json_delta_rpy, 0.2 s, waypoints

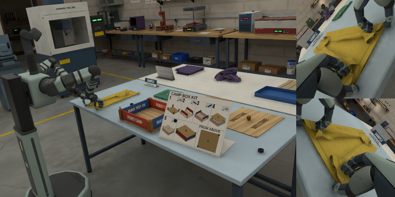R 471 -64 815, 3 13 -99, 94 35 7, 31, tips 13 18 105, 18 61 105, 3 61 106, -11 61 102. L 466 83 814, 3 -12 -99, -94 33 -7, 31, tips 13 -17 104, 18 -61 105, 3 -61 105, -11 -62 102. Base. Camera -592 -1926 1613, 62 71 -34, 72 -68 -10

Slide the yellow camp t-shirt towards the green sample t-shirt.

{"right": {"position": {"x": 2.5, "y": 1.3, "z": -0.7}, "rotation": {"roll": 0.0, "pitch": 0.2, "yaw": 0.0}, "grip": 0.27, "thumb": {"thumb_x": 0.0, "thumb_y": 4.5, "thumb_z": 0.0}, "index": {"index_x": 0.0, "index_y": -4.0, "index_z": 0.0}, "middle": {"middle_x": 0.0, "middle_y": -5.2, "middle_z": 0.0}, "ring": {"ring_x": 0.9, "ring_y": -2.5, "ring_z": 0.8}}, "left": {"position": {"x": 1.6, "y": -0.7, "z": -2.7}, "rotation": {"roll": 0.2, "pitch": 0.9, "yaw": 0.0}, "grip": 0.27, "thumb": {"thumb_x": 0.0, "thumb_y": -4.5, "thumb_z": 0.0}, "index": {"index_x": 0.0, "index_y": 4.3, "index_z": 0.0}, "middle": {"middle_x": 0.0, "middle_y": 4.4, "middle_z": 0.1}, "ring": {"ring_x": 0.0, "ring_y": 4.5, "ring_z": 0.0}}}
